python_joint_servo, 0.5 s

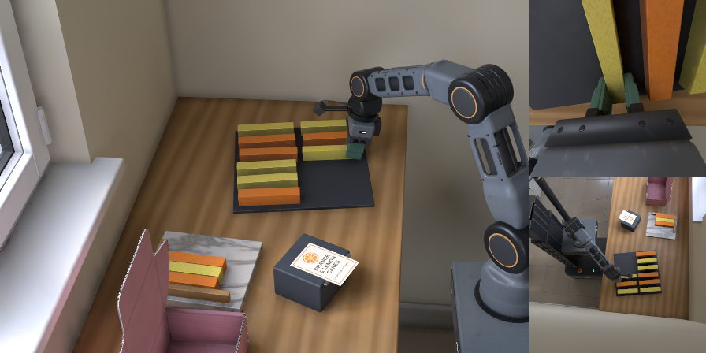R joints 48 21 97 10 56 -58, 405 -338 28, 19 1 -98, 8 -100 0, 22. Torso joints 333. Camera 388 1377 1292, 11 -78 -61, -99 -9 -6
arm.servo_j([0.833, 0.366, 1.687, 0.180, 0.979, -1.007])
arm.gripper.move(0.022)
torso.move(0.333)

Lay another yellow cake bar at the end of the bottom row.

arm.servo_j([0.843, 0.332, 1.669, 0.176, 1.030, -1.007])
arm.gripper.move(0.020)
